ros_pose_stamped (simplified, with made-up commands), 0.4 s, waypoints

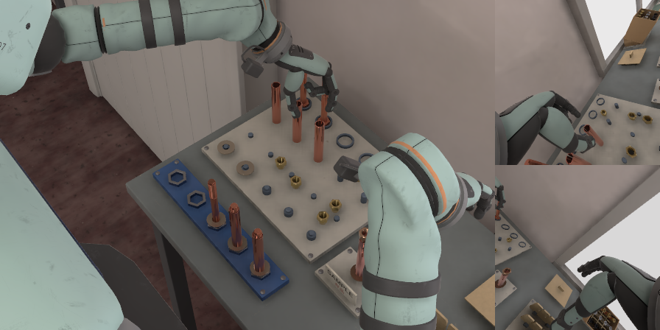R 449 -130 269, 0 0 -100, 100 0 0, 81, tips 13 -10 103, 18 89 104, 3 90 105. L 544 204 128, -11 -23 -97, -90 43 0, 24, tips 13 -14 105, 13 -65 106, 5 -37 62. Base. Camera 2 -404 998, 35 52 -78, 79 -61 -4
right_pose: {position: {x: 0.4490, y: -0.1303, z: 0.2688}, orientation: {x: 0.707, y: 0.707, z: -0.002, w: 0.000}}
right_gripper: {position: 0.0806}
right_thumb: {thumb_x: 0.0126, thumb_y: -0.0103, thumb_z: 0.1033}
right_index: {index_x: 0.0178, index_y: 0.0890, index_z: 0.1043}
right_middle: {middle_x: 0.0034, middle_y: 0.0896, middle_z: 0.1053}
left_pose: {position: {x: 0.5441, y: 0.2041, z: 0.1276}, orientation: {x: 0.528, y: -0.839, z: 0.069, w: 0.110}}
left_gripper: {position: 0.0245}
left_thumb: {thumb_x: 0.0129, thumb_y: -0.0137, thumb_z: 0.1046}
left_index: {index_x: 0.0126, index_y: -0.0650, index_z: 0.1057}
left_middle: {middle_x: 0.0053, middle_y: -0.0365, middle_z: 0.0623}
base: {forward: 0.0000, left: 0.0000, turn_left: 0.000}

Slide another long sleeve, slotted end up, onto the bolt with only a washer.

right_pose: {position: {x: 0.4486, y: -0.1304, z: 0.2689}, orientation: {x: 0.707, y: 0.707, z: -0.001, w: 0.000}}
left_pose: {position: {x: 0.5574, y: 0.1990, z: 0.1108}, orientation: {x: 0.531, y: -0.839, z: 0.065, w: 0.101}}
left_thumb: {thumb_x: 0.0127, thumb_y: -0.0138, thumb_z: 0.1046}
left_middle: {middle_x: 0.0053, middle_y: -0.0366, middle_z: 0.0624}
